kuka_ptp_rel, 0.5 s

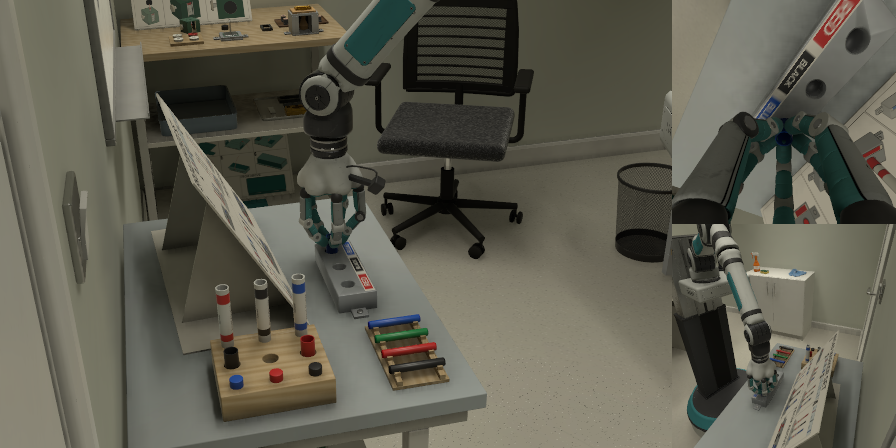R joints 16 58 81 0 41 -17, 655 -166 60, 0 0 -100, 100 2 0, 14, tips 0 -15 147, 15 -5 146, 9 13 147, -9 12 147, -14 -5 146. Torso joints 774. Base. Camera 490 1110 714, 11 -89 -44, -99 -11 -3

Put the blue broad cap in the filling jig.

PTP_REL {A1 0.03, A2 1.31, A3 -0.43, A4 0.01, A5 -0.89, A6 -0.04}
GRIP(0.2)
